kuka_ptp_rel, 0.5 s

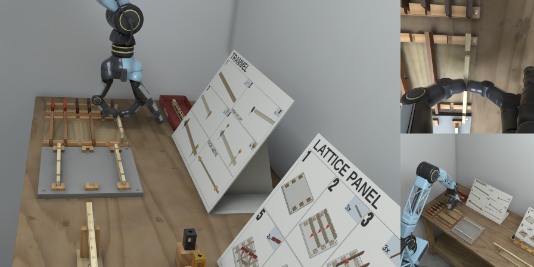R joints 15 34 7 110 -7 36 13, 670 -107 36, 0 -1 -100, 96 -29 0, 0, tips 0 -15 159, 30 112 168, 0 9 160, -30 111 168. Torso joints 490. Camera 115 -1386 569, 51 78 -38, 86 -50 11

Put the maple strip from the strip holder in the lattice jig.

PTP_REL {A1 5.22, A2 -3.97, A3 0.39, A4 2.87, A5 0.97, A6 1.40, A7 -5.48}
GRIP(0.0)
SET_index({index_x 0.0, index_y -7.7, index_z 3.7})
SET_ring({ring_x 0.0, ring_y -9.3, ring_z 5.6})
